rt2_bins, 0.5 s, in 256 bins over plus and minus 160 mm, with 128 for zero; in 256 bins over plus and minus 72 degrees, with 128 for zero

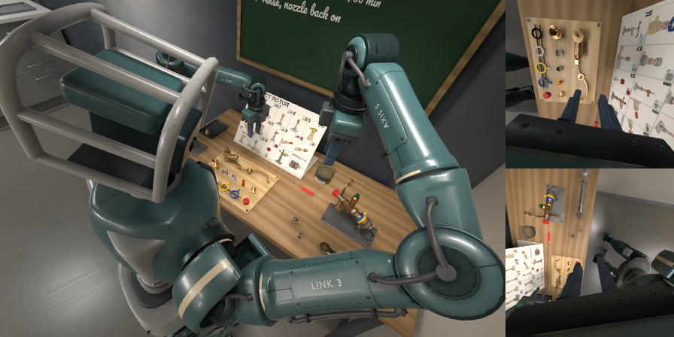R 358 -160 504, 1 0 -100, -80 -60 0, 28. L 504 257 221, 0 0 -100, 100 9 0, 32. Base. Camera -25 -334 850, 46 50 -73, 78 -62 7

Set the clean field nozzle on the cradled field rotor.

0 128 128 128 128 128 128 191 114 239 106 128 128 128 180 128 128 128
